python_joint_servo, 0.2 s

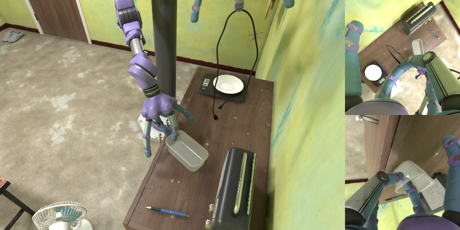R joints 47 -12 47 30 -79 -10, 831 -33 55, 41 32 -86, 67 53 52, 0, tips 0 -8 178, 115 0 177, 0 12 179, -115 0 177. L joints 77 -14 61 54 -161 -124, 784 148 500, 38 12 -92, 89 -32 32, 0, tips 0 7 164, 115 0 177, -1 -8 164, -116 0 177. Camera 1344 -76 720, -68 6 -73, 9 100 0
right.servo_j([0.813, -0.211, 0.812, 0.526, -1.377, -0.182])
right.gripper.move(0.000)
right.move_thumb(0.000, -0.008, 0.178)
right.move_index(0.115, 0.000, 0.177)
right.move_middle(0.000, 0.012, 0.179)
right.move_ring(-0.115, 0.000, 0.177)
left.servo_j([1.349, -0.244, 1.063, 0.949, -2.803, -2.163])
left.gripper.move(0.000)
left.move_thumb(0.000, 0.007, 0.164)
left.move_index(0.115, 0.000, 0.177)
left.move_middle(-0.001, -0.008, 0.164)
left.move_ring(-0.116, 0.000, 0.177)

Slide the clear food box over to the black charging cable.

right.servo_j([0.791, -0.217, 0.849, 0.596, -1.442, -0.280])
right.move_thumb(0.000, -0.001, 0.174)
right.move_middle(0.000, 0.000, 0.172)
left.servo_j([1.352, -0.244, 1.063, 0.950, -2.805, -2.162])
left.move_thumb(0.000, -0.002, 0.157)
left.move_middle(0.000, 0.005, 0.154)
